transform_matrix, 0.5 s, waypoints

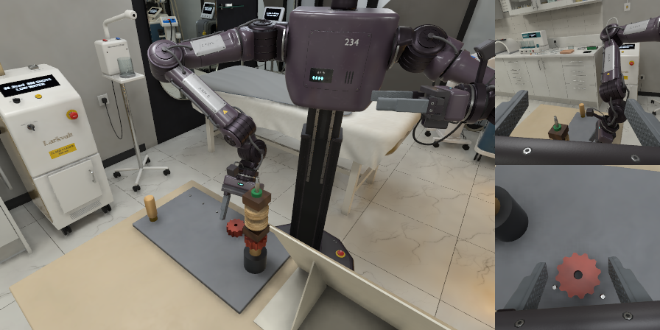R 423 -215 858, 53 -10 -84, -18 -98 0, 69. L 449 84 1259, -4 -100 -7, -98 6 -21, 110. Base. Camera 1015 -24 1448, -81 -21 -54, -26 97 1
right matrix: 0.826 -0.180 0.534 0.423 -0.152 -0.984 -0.097 -0.215 0.543 -0.001 -0.840 0.858; gripper: 0.069
left matrix: -0.211 -0.977 -0.044 0.449 -0.059 0.058 -0.997 0.084 0.976 -0.207 -0.070 1.259; gripper: 0.110
base: 0.000 0.000 0.000

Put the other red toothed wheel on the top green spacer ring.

right matrix: 0.826 -0.168 0.538 0.423 -0.143 -0.986 -0.088 -0.215 0.545 -0.004 -0.838 0.841
left matrix: -0.212 -0.976 -0.044 0.449 -0.059 0.058 -0.997 0.084 0.975 -0.209 -0.070 1.259
base: 0.001 0.000 0.001
